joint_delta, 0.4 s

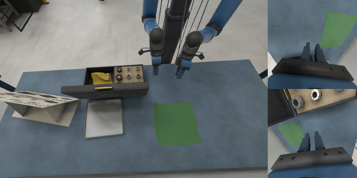R joints -5 -19 134 2 -95 -84, 376 -180 152, 34 6 -94, -94 2 -34, 20. L joints -43 1 116 -8 -98 -52, 402 -41 153, 32 -12 -94, 94 -3 33, 20. Torso joints 802. Base. Camera 825 -279 788, -46 -5 -89, -3 100 -4

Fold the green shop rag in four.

R504500500502501497500 L498502498499499501500 B502513498
